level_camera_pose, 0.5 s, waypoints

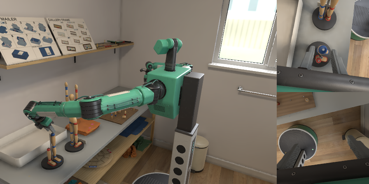R 131 647 1968, 0 100 0, 48 0 88, 110. L -500 690 1126, 22 87 44, 90 -1 -44, 37. Base. Camera 927, 2 34 94, 100 -6 0
R533662742500600500548500588110 L375672531522587544590499456037 B500500500

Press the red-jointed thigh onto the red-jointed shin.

L398677544515586549596500470037 B500500501
